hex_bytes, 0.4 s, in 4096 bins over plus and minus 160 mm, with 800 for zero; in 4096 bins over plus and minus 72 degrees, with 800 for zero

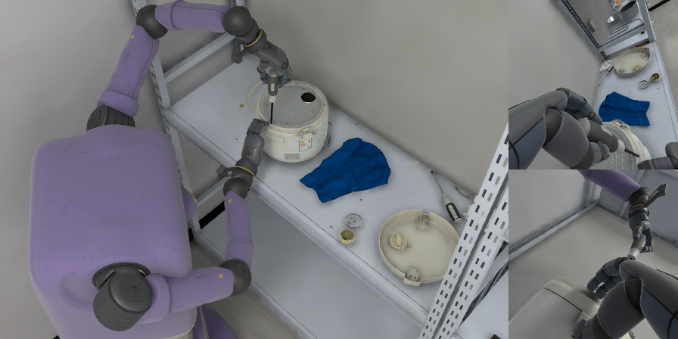R -52 1303 1163, 44 33 83, 15 -94 30, 45, tips 17 9 106, 26 70 106, 7 70 106. L -11 1090 1157, -8 100 3, -99 -8 11, 21, tips 16 -20 105, 26 -57 106, 7 -57 106. Camera 1445, -4 79 62, 100 6 0

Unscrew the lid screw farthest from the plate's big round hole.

8008008008008008007228008008008008008008008008008718167FB8237ABC92EC4800800800800800800800800800
